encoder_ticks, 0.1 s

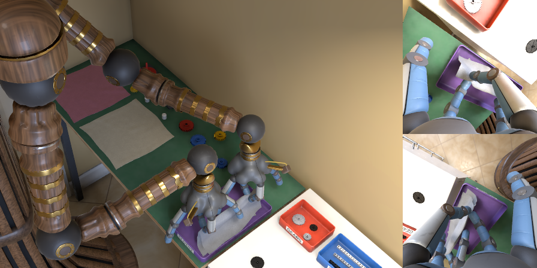R joints -50 -18 46 115 5 -103 -81, 444 -331 883, 0 -14 -99, 4 99 -14, 0, tips 0 -9 176, 116 0 177, 0 10 176, -116 0 177. L joints -31 40 -24 48 20 -78 144, 623 -278 875, 1 -14 -99, 10 -99 14, 0, tips 0 12 176, 116 0 177, 0 -7 174, -116 0 177. Torso joints 575. Base. Camera 47 -1104 2297, 29 59 -75, 91 -41 3
1474,1843,2569,3359,2106,874,1130,0,0,-9,176,116,0,177,0,10,176,-116,0,177,1692,2498,1777,2594,2271,1155,3683,0,0,12,176,116,0,177,0,-7,174,-116,0,177,575,0,0,2048

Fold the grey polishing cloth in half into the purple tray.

1474,1841,2564,3358,2106,877,1134,0,0,7,165,115,0,178,0,-14,158,-116,0,177,1694,2494,1776,2599,2270,1154,3683,0,0,5,172,116,0,177,0,2,169,-116,0,176,575,0,0,2048
